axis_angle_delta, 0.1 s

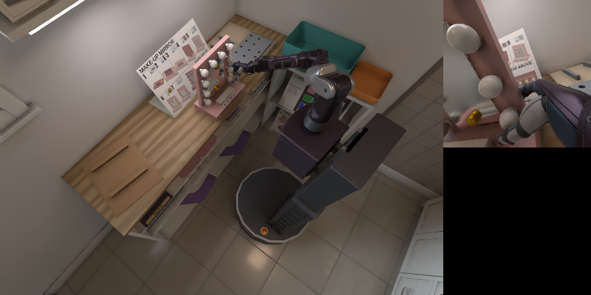R 595 -175 874, 13 90 -41, 99 -9 11, 72, tips 13 -3 105, 20 82 105, 5 82 105, -8 34 55, -18 33 50. Base. Camera -28 444 1817, 33 -28 -90, -70 -71 -4

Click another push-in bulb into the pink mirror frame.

position: 0.0 0.0 1.0; index: 0.0 0.0 0.0; middle: 0.0 0.0 0.0; ring: 0.0 0.0 0.0; little: 0.0 -0.1 0.0
base: 0.0 0.0 0.0
